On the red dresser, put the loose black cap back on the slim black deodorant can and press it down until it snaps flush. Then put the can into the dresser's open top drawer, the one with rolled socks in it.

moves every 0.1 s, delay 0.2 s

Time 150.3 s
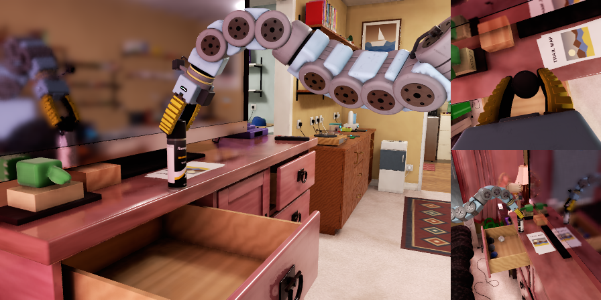C508 R470522471454585525548500588050e552487444

R500501501500500501500
R501504500502500504500
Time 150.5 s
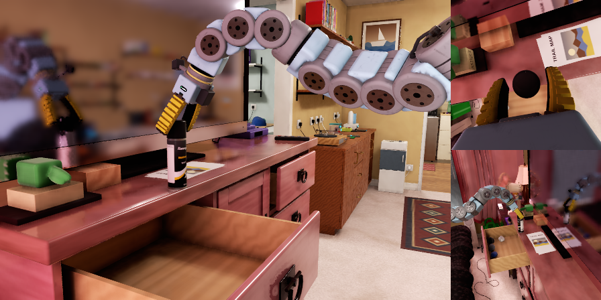C508 R470522471455586525549500587071e552487444

R502509499504500507500
R503514499506500510500
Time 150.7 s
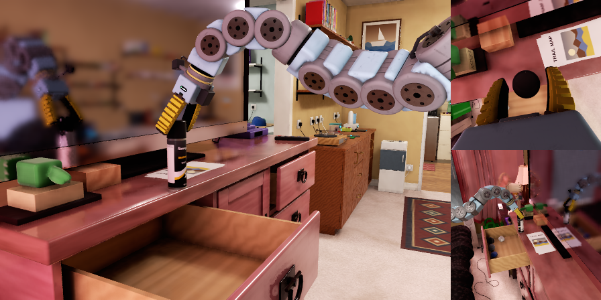C508 R470522471454585525549500587071e552487444

R501515499507499513500
R501518499507499514500e528532497
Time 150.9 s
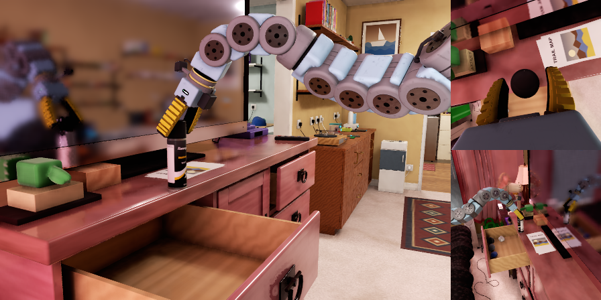C508 R471524471451582528549500587071e556490444

R501516499506500514500e526531495
R500515499506500512500e522527493
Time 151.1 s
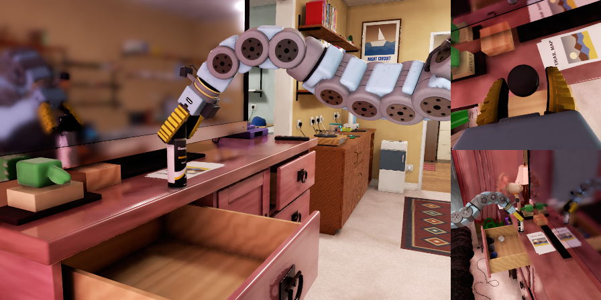C508 R471527470443576532549499587071e562496444

R498512501505499510500
R499512501503499508500
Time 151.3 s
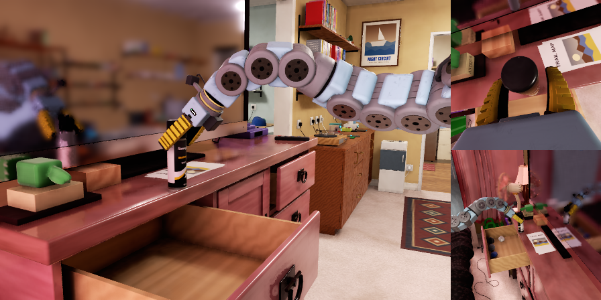C508 R471531470437569536549500587071e567502443

R499508501503500506500
R499503499502500504500
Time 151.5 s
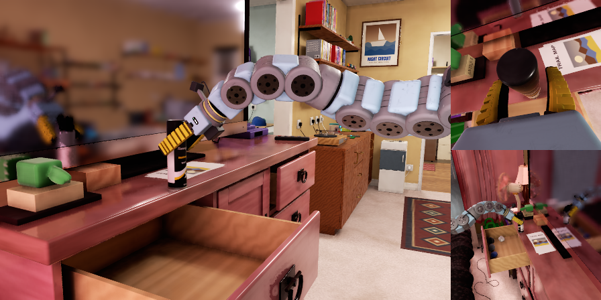C508 R471534470432562538548500587071e570507441

hold
R500500501
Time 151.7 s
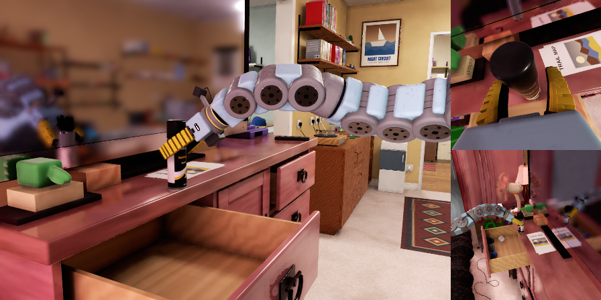C508 R470536471429559539549500587071e572509441

R499501500500500500460
R500500500500500500460
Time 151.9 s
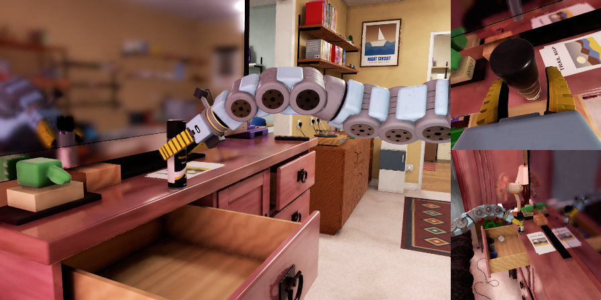C508 R470536470428557540548500587071e573510441

R500500500500500500460
R500500500500500500460
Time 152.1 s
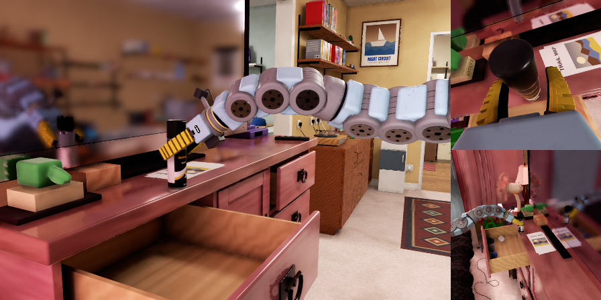C508 R470536471428557540549500587070e573510440

R500501499500500500490
R500501500500500500490
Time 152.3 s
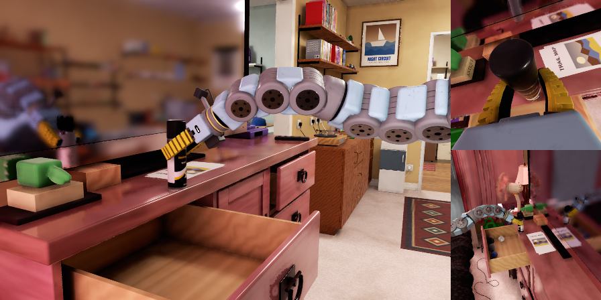C508 R470536471428557540549500587046e573510441

R500501500500500500490
R500501500500500500490
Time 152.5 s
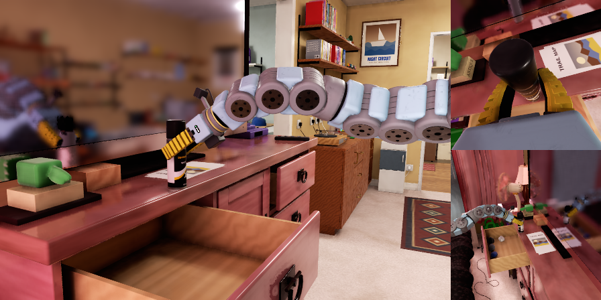C508 R470536471428557540549500587045e573510440

hold
hold
hold
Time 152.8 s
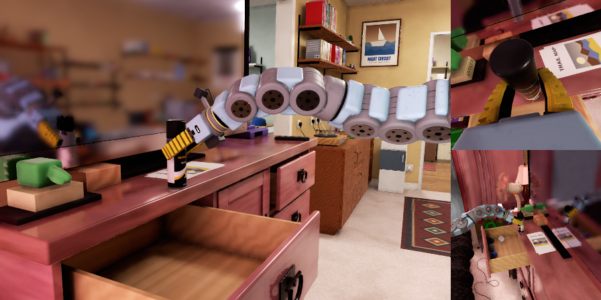C508 R470536471428557540549500587045e573510440

hold
R503490497497501501500
R506480493494504502500
R508478490489508505500
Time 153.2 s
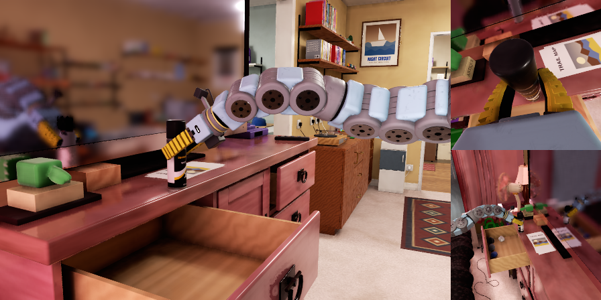C508 R471536470428557540549500587045e573510440

R510482488483511507500
R511490488480512507500
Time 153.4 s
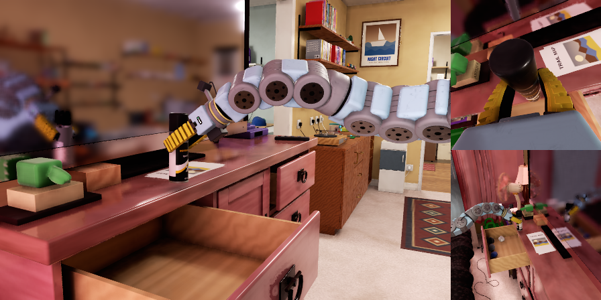C508 R472530468428558540552507585045e574509441

R509496488480511507500
R509503489479511506500
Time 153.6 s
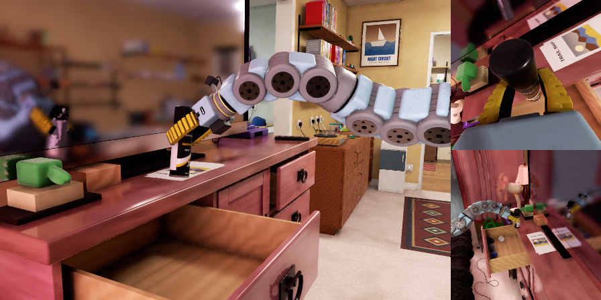C508 R475527465428559538559521578045e575509441

R509505489479511505500e502509494
R509507489478511504500
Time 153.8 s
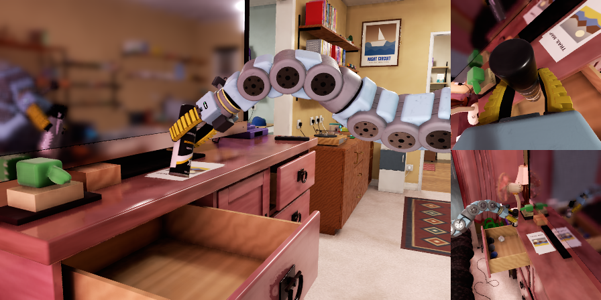C508 R477527463429561535564536568045e575511439

R509509490478511503500
R508511490478511502500
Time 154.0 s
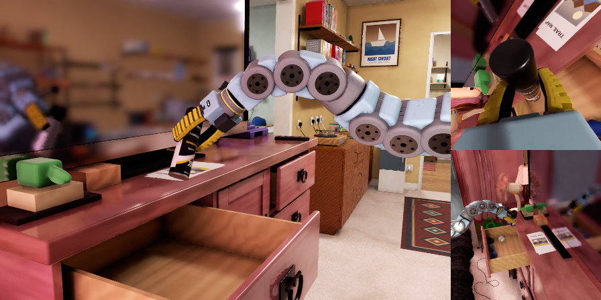C508 R479528460429563531567548556045e576513438

R508514490478511501500
R508515491478511501500
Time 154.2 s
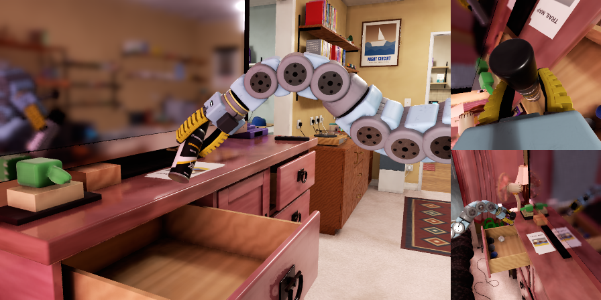C508 R481530458430566526570558541045e576516436

R507516491478511500500
R507519491478510498500
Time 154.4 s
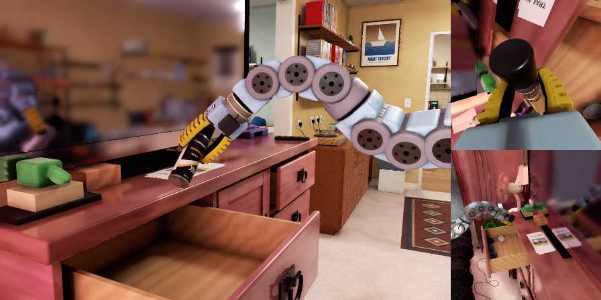C508 R483534456431569520572565525045e576518433

R507520492478510497500
R507523493478510497500e497507496
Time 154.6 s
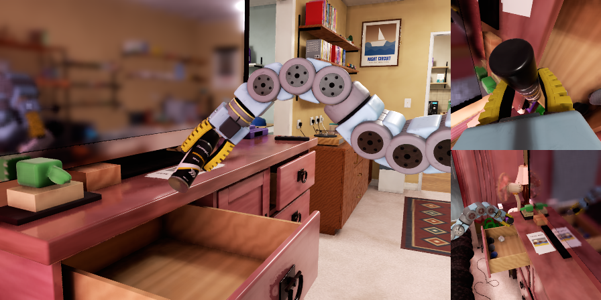C508 R484538454432572514573567507045e575520431

R506525493478510496500e497506498
R506526493479510494500e494505499
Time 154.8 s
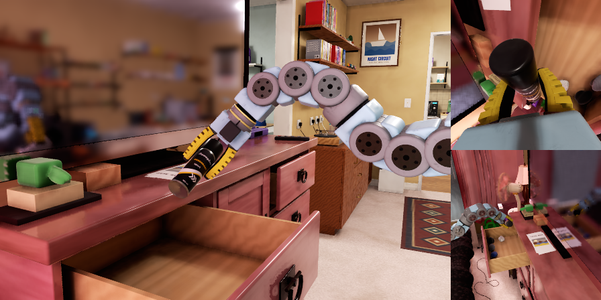C508 R486542452434575507575566490045e574522429

R505526494479510494500
R505528495479510493500
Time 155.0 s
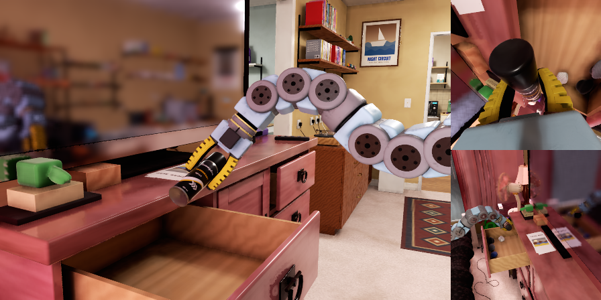C508 R487548450437578499575560474045e574524428

R504527495480510492500
R503524497483508492500
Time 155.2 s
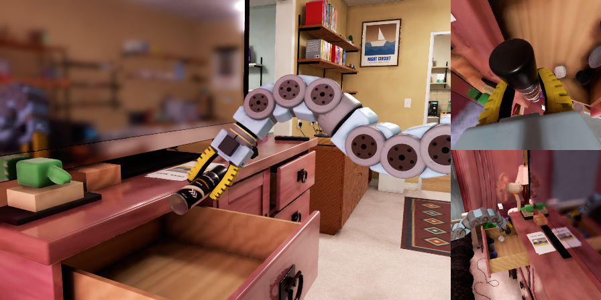C508 R488555449441580490575551459045e572525428

R503522498486507493500
R502517499489506494500
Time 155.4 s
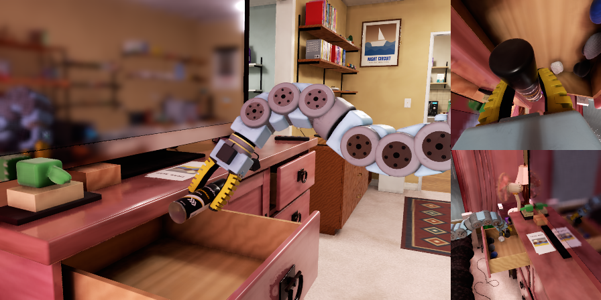C508 R489561448445581482575539446045e570526429

R502515499492504495500
R501507500496502497500
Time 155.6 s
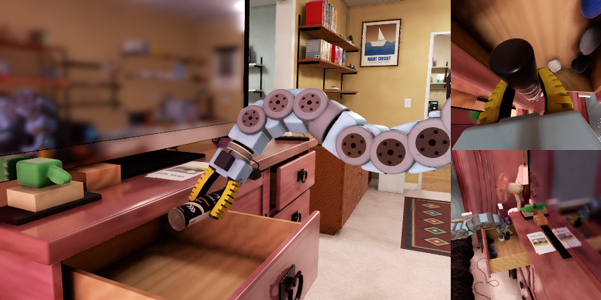C508 R489565447447582477574530439045e569526430

hold
R500500500500500500500
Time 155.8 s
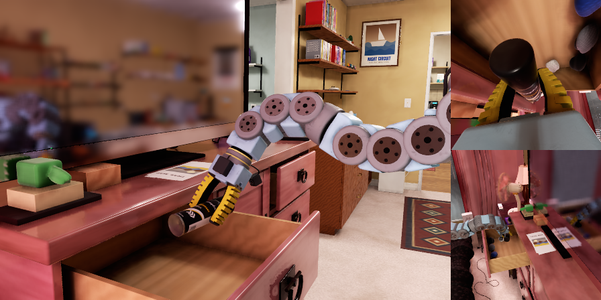C508 R490568447450582474573524436045e568526431

hold
R500501500
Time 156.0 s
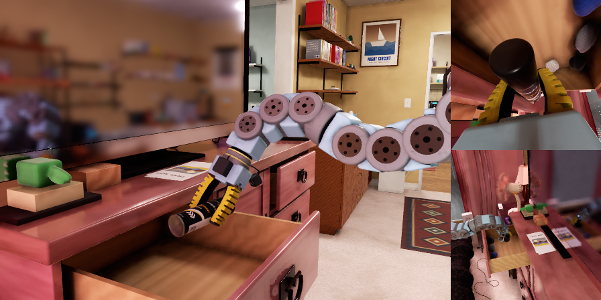C508 R490568447450582474573524436045e567526432

R500510500497501498500
R500523500494503496500
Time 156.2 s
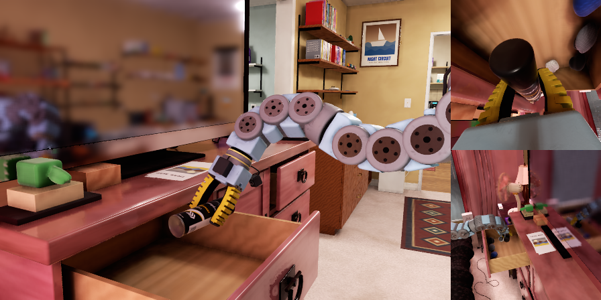C508 R490569447450582473573524436045e567526432

R500533500492504495500
R501538500491505495500
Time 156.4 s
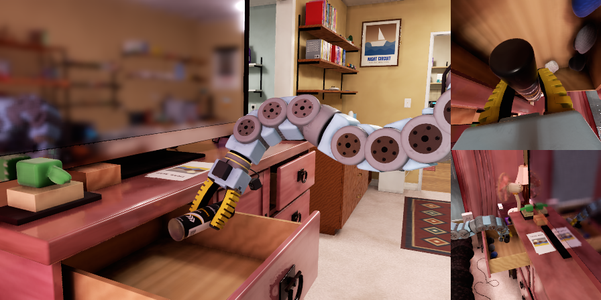C508 R489572447452583471573520434045e567527432

R501541501492505495500
R502543500494504495500
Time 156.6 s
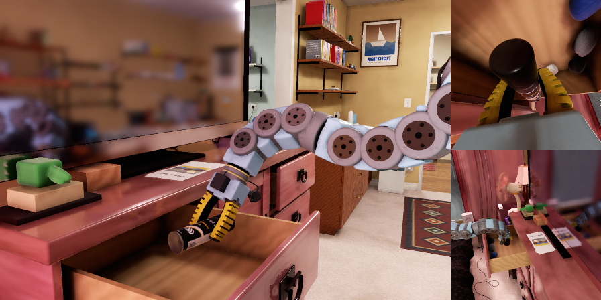C508 R489580447454582467571512431045e566528434

R500537500497503497500
R501532501499502498500
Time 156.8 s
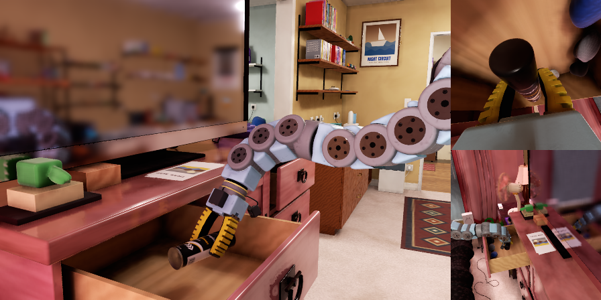C508 R490590447456582463570504428045e564529437

R502526500499501499500
R500519501
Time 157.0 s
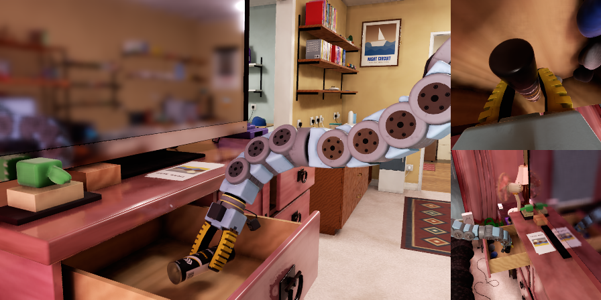C508 R489598447458582461569501427045e562529440

R500512501
R501508500
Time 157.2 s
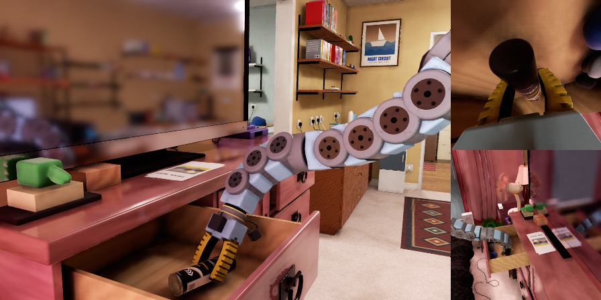C508 R490603447458581460568500427045e561529442

hold
R500501499500500499500
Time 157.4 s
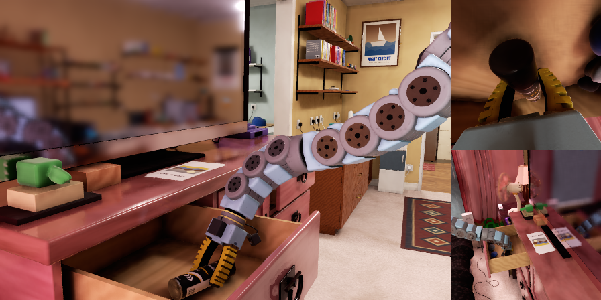C508 R490606447457582461568500427045e560529443

hold
hold
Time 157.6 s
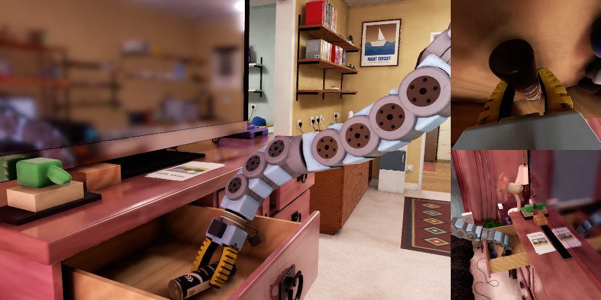C508 R490606447458582461568500427045e560529443

R501501500500500500525
hold
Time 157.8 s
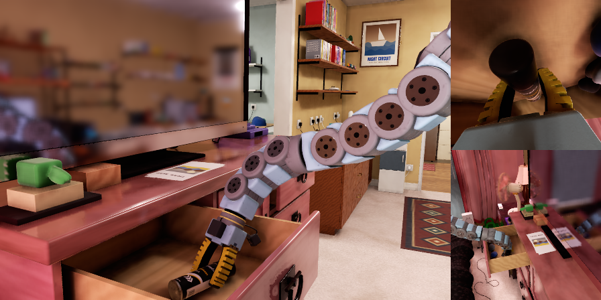C508 R490606447458582461568500427045e560529443

hold
hold
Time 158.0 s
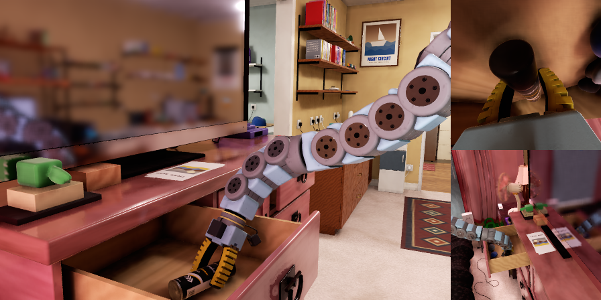C508 R490607447458582461568500427056e560529443

R500498500
R500489501
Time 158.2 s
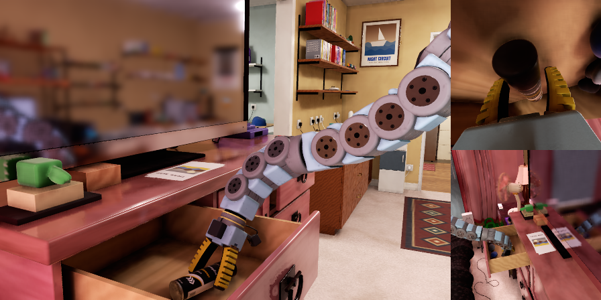C508 R490607447458582461568500427069e560529443

R501478501
R500466501
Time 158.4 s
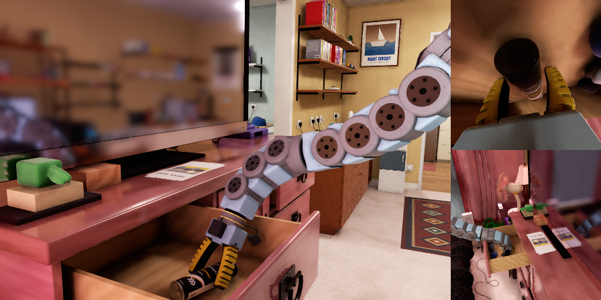C508 R490606447458582461568500427069e560529443

R499458500500500500500
R496454499500500499500
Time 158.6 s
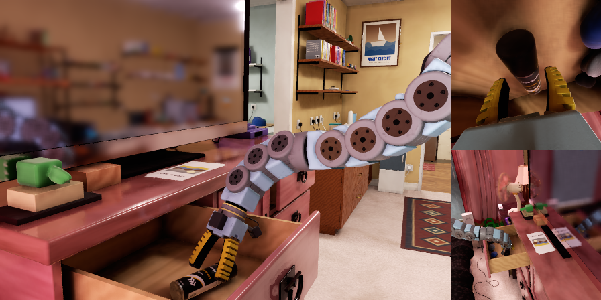C508 R491600447458582461568500427069e562530441

R495453496500500498523
R492455496501499499500
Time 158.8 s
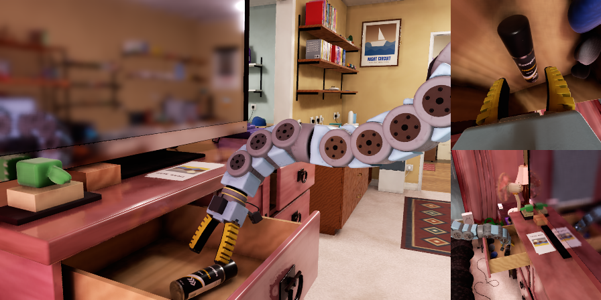C508 R490590447458583462568501426069e563529439

R491461495501499499500
R492469494500499498500
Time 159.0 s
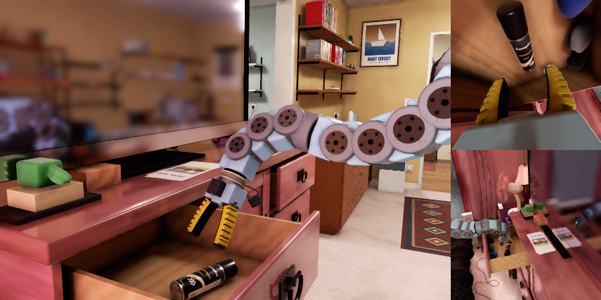C508 R489579446459584463567501426077e563526437

R492475494500500498500
R495485497
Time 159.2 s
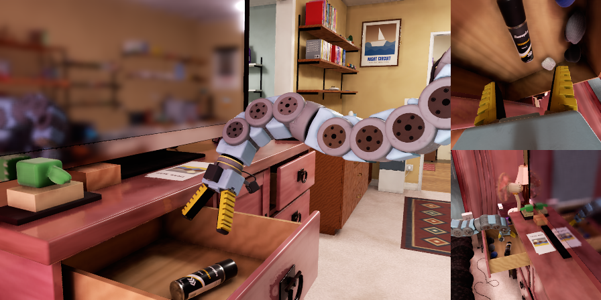C508 R488572445460584464568501426092e561523435

R497495499
hold
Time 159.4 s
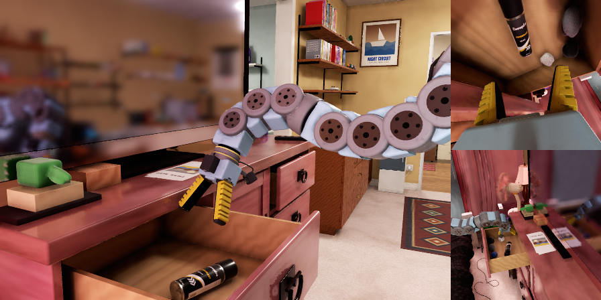C508 R486567444461585465567501426092e559521435

hold
hold
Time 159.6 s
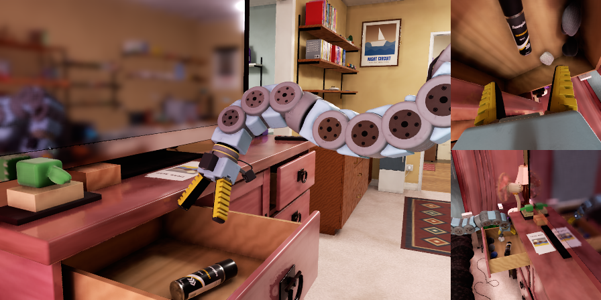C508 R486566444461585464568500426092e558520435

hold
hold
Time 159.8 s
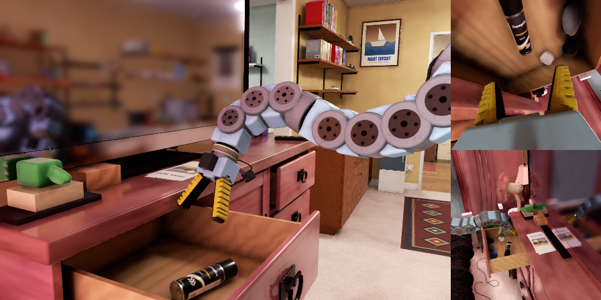C508 R486566444461585464568500426092e558520435

hold
hold
